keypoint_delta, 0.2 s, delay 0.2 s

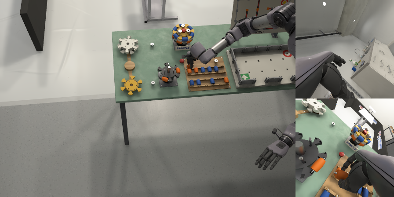R 294 1639 1226, 8 96 -26, -10 27 96, 11, tips 14 28 124, 22 64 125, 5 45 63, -12 43 56, -28 40 51. L 572 1460 512, -44 65 -62, 64 71 29, 96, tips 15 12 123, 26 -105 124, 5 -106 125, -16 -106 122, -40 -102 103. Base. Camera 2556, 1 86 51, 100 -1 0

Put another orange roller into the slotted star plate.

R466494521474497494488493471t502511497i499488496m500500501r500500500l500500500 L500500500 B500500500
